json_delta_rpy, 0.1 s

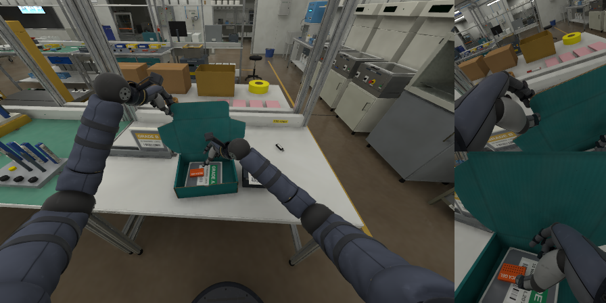R 605 73 121, 2 61 -79, 100 0 3, 39, tips 15 10 124, 15 83 125, 6 44 73, -10 41 63, -22 39 58. L 677 186 314, 30 -32 -90, -95 -6 -30, 16, tips 15 -29 124, 24 -59 125, 6 -59 126, -10 -40 66, -21 -39 60. Base. Camera 133 -3 593, 73 -3 -68, -5 -100 0

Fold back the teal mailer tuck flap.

{"right": {"position": {"x": 0.4, "y": -23.9, "z": 4.5}, "rotation": {"roll": 0.0, "pitch": -0.1, "yaw": -4.0}}, "left": {"position": {"x": 0.4, "y": -3.7, "z": -3.9}, "rotation": {"roll": 0.2, "pitch": -1.5, "yaw": -0.1}, "grip": 0.06, "thumb": {"thumb_x": 1.0, "thumb_y": -11.4, "thumb_z": -2.0}, "index": {"index_x": -1.0, "index_y": 6.4, "index_z": -2.0}, "middle": {"middle_x": 0.0, "middle_y": 5.0, "middle_z": -2.0}, "ring": {"ring_x": 0.1, "ring_y": -0.1, "ring_z": -1.6}, "little": {"little_x": -0.4, "little_y": -1.0, "little_z": -2.0}}}
